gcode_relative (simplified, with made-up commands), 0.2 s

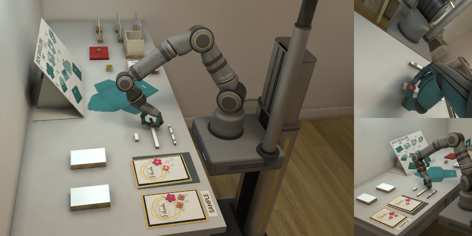R 369 -1 10, 0 0 -100, -90 44 0, 9, tips 15 24 90, 15 53 92, 6 37 59. Base. Camera 587 1155 900, -22 -79 -58, -97 21 7

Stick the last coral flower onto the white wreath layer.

G91 G1 X0.8 Y-0.3 Z0.6 A0.0 B0.0 C0.0 S6.9
